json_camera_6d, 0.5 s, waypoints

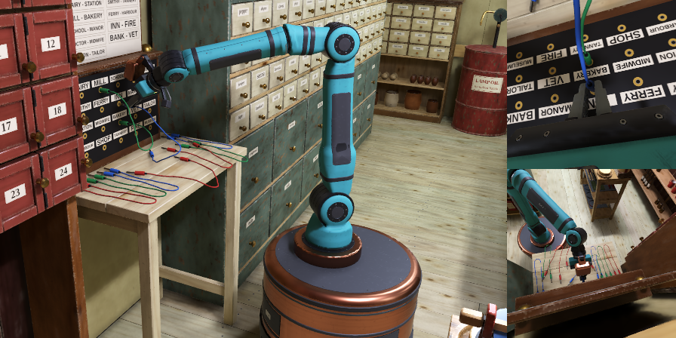R -415 -222 1818, -72 46 52, -41 32 -85, 12. Camera 678, 4 -93 -36
{"arm": {"position": [-0.415, -0.222, 1.818], "rotation": [0.562, 0.827, 0.038, -0.410, 0.318, -0.855], "gripper": 0.012}}

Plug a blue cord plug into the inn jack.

{"arm": {"position": [-0.444, -0.229, 1.828], "rotation": [0.560, 0.828, 0.040, -0.410, 0.318, -0.855], "gripper": 0.000}}
